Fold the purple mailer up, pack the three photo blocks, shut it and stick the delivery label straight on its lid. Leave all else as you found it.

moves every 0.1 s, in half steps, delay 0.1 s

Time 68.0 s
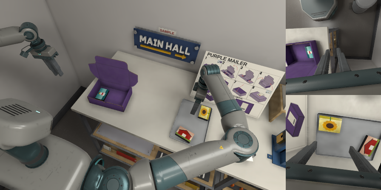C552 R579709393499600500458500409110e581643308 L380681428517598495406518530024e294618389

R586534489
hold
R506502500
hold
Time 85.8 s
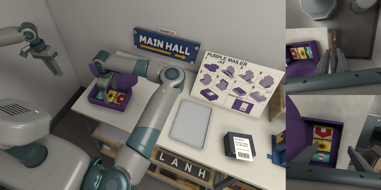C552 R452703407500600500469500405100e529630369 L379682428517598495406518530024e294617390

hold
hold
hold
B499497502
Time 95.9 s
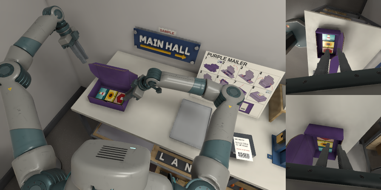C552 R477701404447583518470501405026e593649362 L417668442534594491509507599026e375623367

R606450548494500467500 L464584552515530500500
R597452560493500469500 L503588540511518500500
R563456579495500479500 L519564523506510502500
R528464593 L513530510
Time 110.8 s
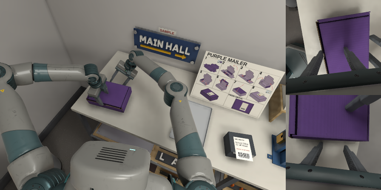C552 R455721443448585497418451530070e537658374 L442712408505598518529482594070e367619360

hold
L503528503
L504522506
L505518509
L504514510
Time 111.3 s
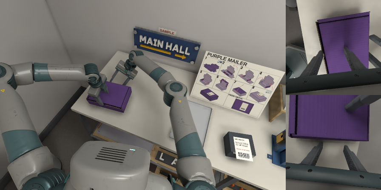C552 R455721444448585497418451530070e537658374 L442712408504598517529483594071e367619361

L506512511
L504508510
L504498501493500502500
L501488492481498505500
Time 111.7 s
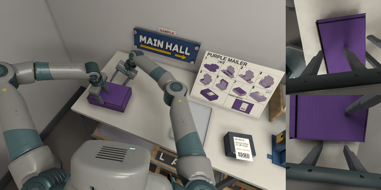C552 R455721444448585497418451530070e537658374 L443711410505598517529483594071e368619361

L498484478471500508500
L495486468467500508500
L493496463471500508500e529504518
L495506470476500507500
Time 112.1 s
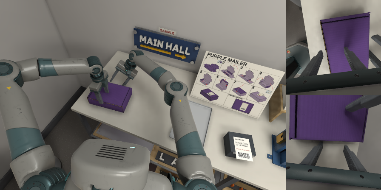C552 R455721444448585497418451530070e537658375 L442710407500600501530499596072e372619364

L497510481485500505500
L499512491
L501512496
L501510496
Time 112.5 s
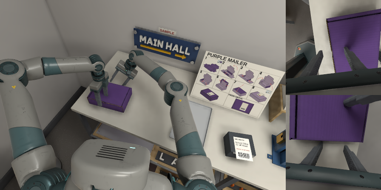C552 R455721444448585497418451530070e537658375 L441711404497599490529510595072e375619365

hold
hold
hold
R501496496 L501502496
R501490496e494494500 L501496496e506498507
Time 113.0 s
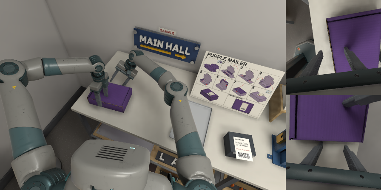C552 R455721444448585497418451530070e537658374 L441712404497600491529510595072e375620365

R501480496e494484500 L501486496e506488507
R503470497e494474500 L503474497e506476507
R502460494e492466499 L503460497e507466505
R502450494e492460499 L503450497e505460504
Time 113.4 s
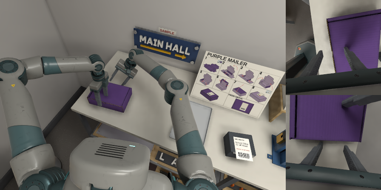C552 R455718444448585497418451530070e538655375 L441710404497599490529510595072e375617366

R501442496e489452500 L501442498e504454501
R501444496e489456500 L501444498e503456503
R501448496e489456500 L501448498e503456503
R501450496e489458500 L503450497e505456504
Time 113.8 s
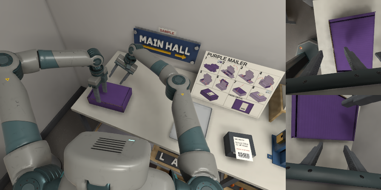C552 R455708444448585497418451530070e538646375 L441701404497599490529511595072e375609365

R503450497e489458500 L503450497e505458504
R501452496e489460500 L503452497e505460504
R502454494e490462498 L501454498e503462503
R501456496e490462498 L501456498e503462503
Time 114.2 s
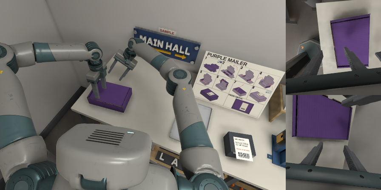C552 R455700444448585497418451530070e538638375 L441692404497599490529511595072e375600365

R503458497e490462498 L501458498e504462506
R503454497e489458500 L503454497e504458506
R502448494e489454500 L503448497e505454504
R502448494e489456500 L503448497e505456504
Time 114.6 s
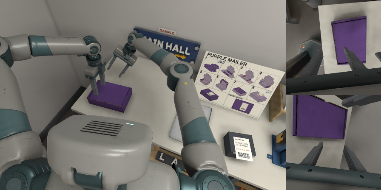C552 R455692444448585497418451530070e538630375 L441684404497599490529511595072e375592365

R501450496e489458500 L501450496e505458504
R503452497e489460500 L501452498e503460503
R501456496e487462499 L501456498e505462504
R501456496e489464500 L501458498e505462504
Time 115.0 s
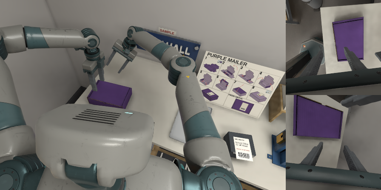C552 R455683444448585497418451530070e538621375 L441675404497599490529511595072e375583365

R501460496e489466500 L503460497e504464506
R504454495e489462500 L503454497e504460506
R504448495e489456500 L503448497e505456504
R504450495e489458500 L501452496e505458504
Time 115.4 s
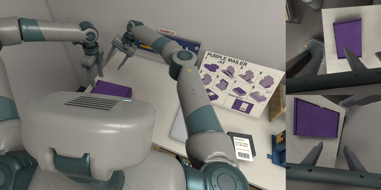C552 R455676444448585497418451530070e538613375 L441668404497599490529511595072e375576365

R501454496e487460499 L501454496e505460504
R501456496e487462499 L501456496e504462506
R501452496e487458499 L503452499e504458506
R502446494e489454500 L503448499e505454504
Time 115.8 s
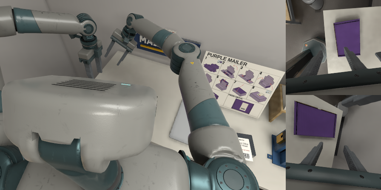C552 R455667444448585497418451530070e538605375 L441659404497599490529511595072e375567365

R502448494e489456500 L503450497e505456504
R504452495e487458499 L501452496e505460504
R503456497e487462499 L501454496e504462506
R503460497e486462499 L501460498e504462506
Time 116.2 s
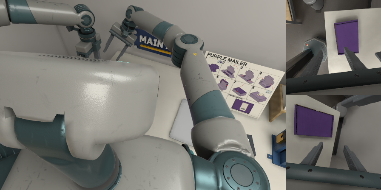C552 R455658444448585497418451530070e538596375 L441651404497599490529511595072e375559365

R501468496e486470499 L503468497e506468507
R502480494e487482499 L503480497e506480507
hold
hold
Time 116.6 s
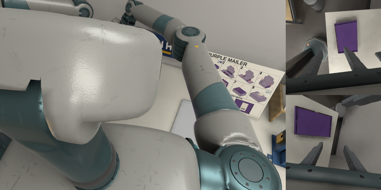C552 R455653444448585497418451530070e538590375 L441645404497599490529510595072e375552366

hold
R501494496
hold
L501496496
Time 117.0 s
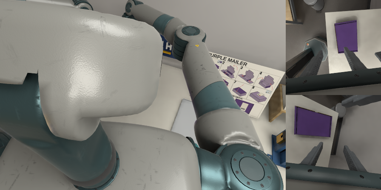C552 R455653444448585497418451530070e538590375 L441645404497599490529511595072e375552366

B500501499
B501508496
B502518491
B503530485
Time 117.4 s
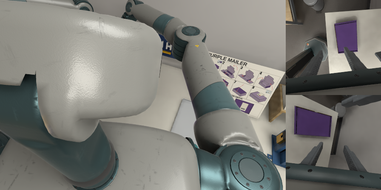C552 R455652444448585497419451531070e537589374 L441644404497599490530511595072e374552366

B505540479
B506549475
B507555473
B508558470
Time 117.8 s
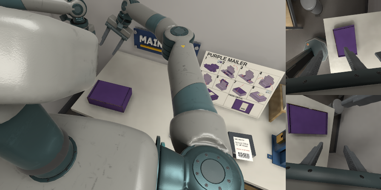C552 R449652449448585501421451536070e528590374 L432645411496599490536511593072e365552376

B508559469
B508558470
B507554471
B506549474
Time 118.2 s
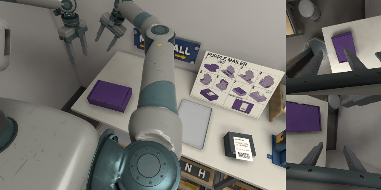C552 R442652458448585505424451543070e513590375 L421645420495599490545511589072e351552392

B505542479
B504532484
B502521489
B501510495
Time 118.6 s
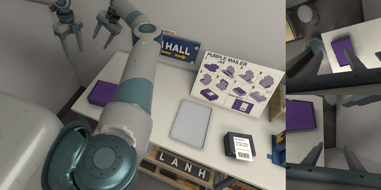C552 R437653463449585508427451548070e504589376 L414645427495599491550511586072e343551404

hold
hold
hold
hold
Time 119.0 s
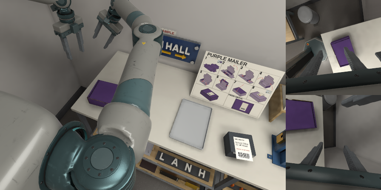C552 R438652463448585509427451548070e503589377 L415644427495599491551511586072e342551406

hold
R530508469500500500460 L507534503503494499460
R567516439 L520568504507488498460
R603524414503500499500 L533598504510484497463e530552523
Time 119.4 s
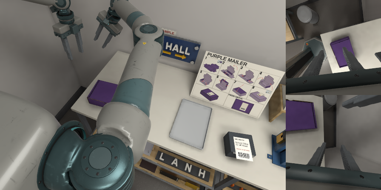C552 R439653461449585509427451548035e504590376 L414648428495600492549510587048e342552406

R616526402504494495500e648502442 L540610507510482496500e536556523
R620530393508486486500e635490437 L537620510511480494500e536564523
R616530391515476474500e618478435 L530624512513478494500e541570523
R614532391520470465500e606470434 L527626513511480494500e543578521
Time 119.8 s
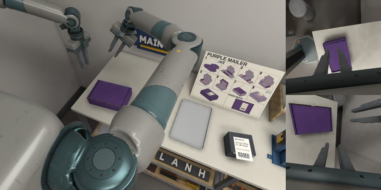C552 R460659444453588510422453543030e533589366 L422669430498600497538503592026e348562410

R614532391522466461500e596466433 L530626512510484496500e538600519
R619532390523464459500e588466430 L526606510508490497500e531596514
R621532391523464459500e583470426 L517564505
R621532391523464458500e578474423
